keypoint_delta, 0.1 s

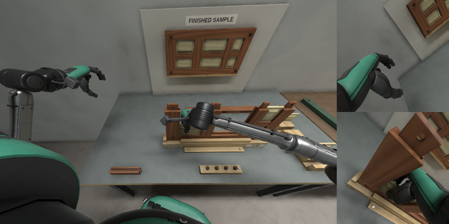R 67 427 304, 2 100 0, -7 1 100, 18, tips 17 31 124, 22 65 124, 3 63 122, -10 40 65, -22 39 60. L -312 265 418, 7 90 42, -16 43 -89, 69, tips 15 -5 124, 24 -89 125, 6 -89 125, -10 -40 66, -22 -39 60. Base. Head 18 41. Camera 1326, -2 72 69, 100 3 0

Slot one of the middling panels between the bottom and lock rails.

R500503500501500483499500515t499488500i500509501m501510502r500500501l500500500 L500500501500503495501499503t500500500i500500500r500500500l500500500 B500500500 E499500
